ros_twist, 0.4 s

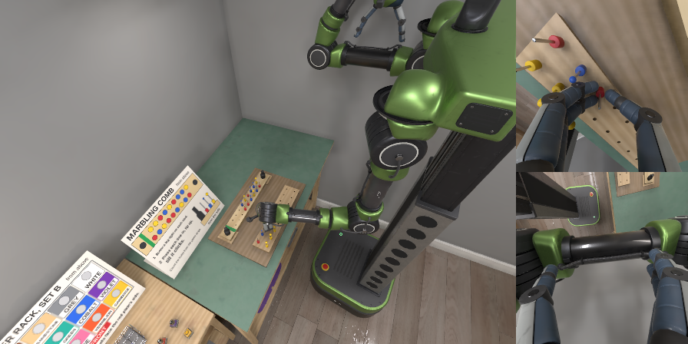R 260 -219 1526, 0 0 -100, 100 0 0, 126, tips 0 -75 146, 12 74 147, -12 74 147. L 443 321 843, 0 0 -100, 81 -59 0, 9, tips 0 13 145, 12 -13 146, -12 -13 146. Base. Camera 77 759 1898, 42 -50 -76, -83 -55 -9

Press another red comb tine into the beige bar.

right_twist: {linear: {x: 0.000, y: 0.000, z: 0.000}, angular: {x: 0.00, y: 0.00, z: 0.00}}
right_gripper: {position: 0.126}
right_thumb: {thumb_x: 0.000, thumb_y: 0.000, thumb_z: 0.000}
right_index: {index_x: 0.000, index_y: 0.000, index_z: 0.000}
right_middle: {middle_x: 0.000, middle_y: 0.000, middle_z: 0.000}
left_twist: {linear: {x: 0.000, y: 0.000, z: 0.000}, angular: {x: 0.00, y: 0.00, z: 0.00}}
left_gripper: {position: 0.000}
left_thumb: {thumb_x: 0.000, thumb_y: 0.002, thumb_z: 0.000}
left_index: {index_x: 0.000, index_y: 0.014, index_z: 0.000}
left_middle: {middle_x: 0.000, middle_y: 0.004, middle_z: 0.001}
cmd_vel: {linear: {x: 0.000, y: 0.000}, angular: {z: 0.000}}
